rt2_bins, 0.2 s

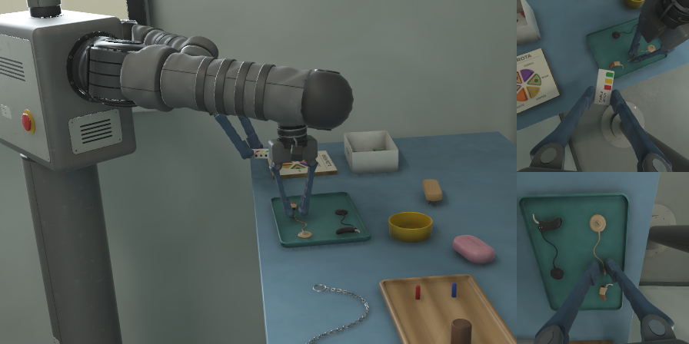R 402 -287 30, -2 -3 -100, -89 46 0, 14. L 432 -103 126, 19 -46 -86, -93 -38 0, 31. Camera -565 -1353 640, 59 73 -34, 76 -65 -6

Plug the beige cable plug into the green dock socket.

0 128 129 123 128 128 128 226 128 128 128 128 128 128 255
